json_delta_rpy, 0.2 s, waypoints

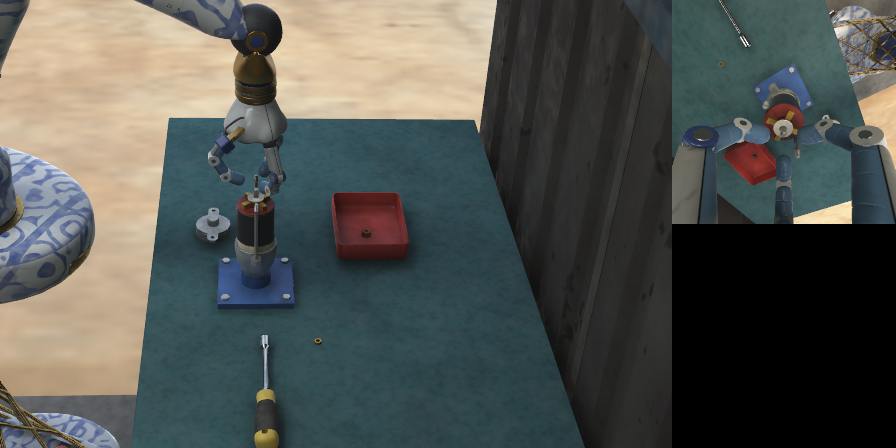R 493 131 195, 1 0 -100, -83 56 0, 33, tips 0 -25 133, 21 12 132, -21 12 132. Base. Camera 1089 -1169 1113, -28 77 -57, 93 36 4

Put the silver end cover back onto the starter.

{"arm": {"position": {"x": 0.0, "y": 0.1, "z": 15.8}, "rotation": {"roll": 0.0, "pitch": 0.1, "yaw": 0.0}, "grip": 0.23, "thumb": {"thumb_x": 0.0, "thumb_y": -0.1, "thumb_z": 0.0}, "index": {"index_x": -0.1, "index_y": -0.3, "index_z": -0.1}, "middle": {"middle_x": -0.2, "middle_y": 0.1, "middle_z": -0.1}}, "base": {"forward": 0.1, "left": 0.1, "turn_left": 0.0}}
